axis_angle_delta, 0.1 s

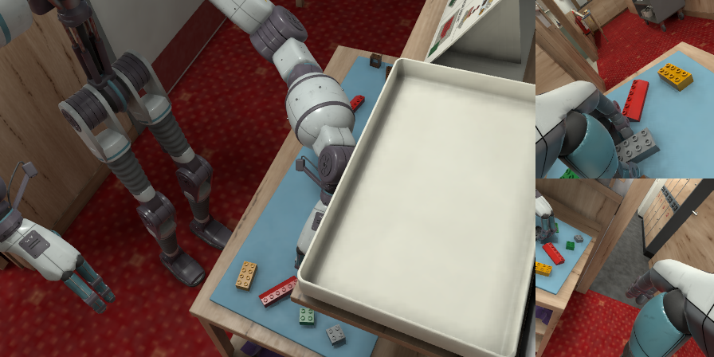R 428 -436 248, 1 1 -100, 100 1 1, 119, tips 21 -14 152, 30 130 154, 6 130 155. L 703 -61 35, 1 -4 -100, -23 97 -4, 33, tips 22 -31 153, 34 -85 155, 9 -85 155. Base. Camera 1048 -470 1096, -44 40 -80, 78 62 -12

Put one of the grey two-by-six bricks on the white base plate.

right position: 0.0 0.0 0.0; thumb: 0.0 0.0 0.0; index: 0.0 0.0 0.0
left position: 0.0 0.0 0.0; gripper: 2.6; thumb: 0.0 -0.4 0.0; index: 0.0 0.5 0.0; middle: 0.0 0.5 0.0
base: 0.0 0.0 0.0
